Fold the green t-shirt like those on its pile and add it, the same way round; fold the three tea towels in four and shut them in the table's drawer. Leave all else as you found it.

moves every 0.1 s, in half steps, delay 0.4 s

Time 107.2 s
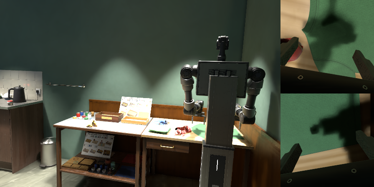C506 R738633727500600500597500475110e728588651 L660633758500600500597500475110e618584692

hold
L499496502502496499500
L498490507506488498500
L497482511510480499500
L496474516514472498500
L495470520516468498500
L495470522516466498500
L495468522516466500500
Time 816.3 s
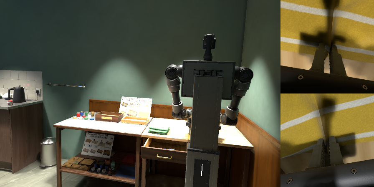C506 R687653710496600502533499595010e683588635 L632653729503600499468500405011e588586666

hold
hold
L500506500
hold
hold
hold
L500504500
hold
hold
L500506500
R500504500
hold
R500506500
hold
L500504500
hold
hold
L500506500
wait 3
L500504500
hold
hold
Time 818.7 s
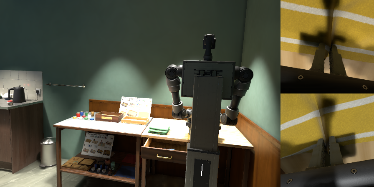C506 R687653710496600502533499595010e683588635 L632653729503600499468500405011e588586666

L500506500
R500504500
hold
R500506500
L500504500
hold
hold
L500506500
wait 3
L500504500
hold
hold
L500506500
hold
R500504500500500500497 L500506500500500500497
hold
R500506500 L500504500
L498504501500502500497
hold
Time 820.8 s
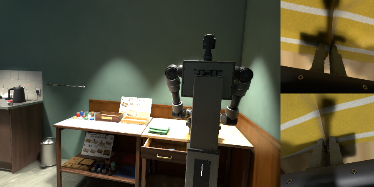C506 R687653710496600502533499595010e683588635 L632653729503600499468500405011e588586666

L500506500500500500505
R500506500498500501497 L500506500500500500497
hold
L500506500500500500497
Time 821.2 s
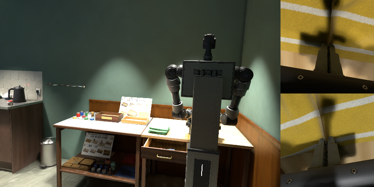C506 R687653710496600502533499595005e683588635 L632653729503600500467500406003e588586666

hold
hold
R500504500501500502504
L498504501498500501504
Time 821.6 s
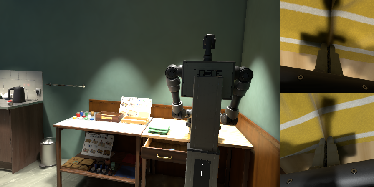C506 R687653710496600501533500594003e683588635 L632653729503600500467501406003e588586666

R501506502
L500506500
R500506500
hold
hold
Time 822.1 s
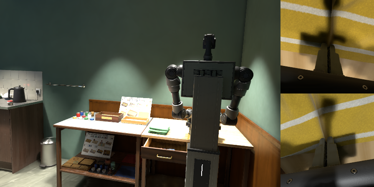C506 R687653710495600502533500594003e683588635 L632653729503600500468501405003e588586666

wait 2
R500494500499500498500 L500492500
R500480500501498498500 L500478500502502499500
R501460504505498497500 L499460502506500498500
R499448504507500496500 L496448501508500498500
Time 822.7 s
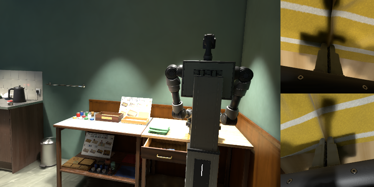C506 R687653710495600502533500594003e683588635 L632653729502600499468500405003e588586666

R495442505511500495500 L494442502511498495500
R495444505514498496500 L492444502513498495500
R496444507514498496500 L493444504513498495500
R494444510512496497500 L493444506512498497500
